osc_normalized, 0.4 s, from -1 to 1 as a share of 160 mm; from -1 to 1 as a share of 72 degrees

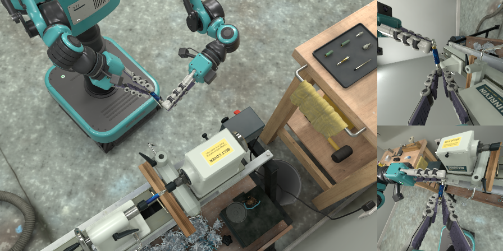R 598 -154 241, 48 50 -72, 0 -82 -57, 10. L 672 -127 224, 6 -96 -26, -7 25 -96, 11. Camera 1027 -471 1198, -25 32 -91, 70 71 5

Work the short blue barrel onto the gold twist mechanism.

[0.000, 0.000, 0.000, 0.000, 0.000, 0.000, 1.00, -0.014, 0.000, -0.001, 0.000, 0.000, 0.000, 1.00]
